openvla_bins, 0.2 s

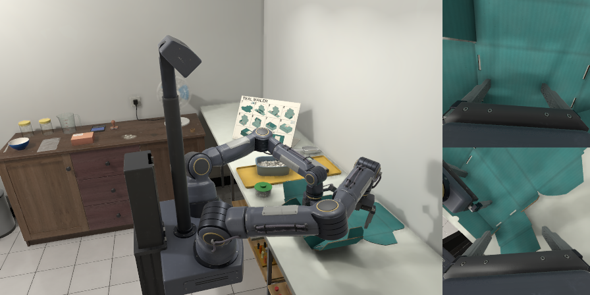R 479 269 1257, -9 88 47, 92 26 -30, 110. L 392 316 1452, 5 90 43, 21 41 -89, 109. Base. Camera 935, -4 -90 -43

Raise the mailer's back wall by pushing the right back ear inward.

135 131 136 127 108 117 255 128 128 128 128 128 128 254 128 128 128
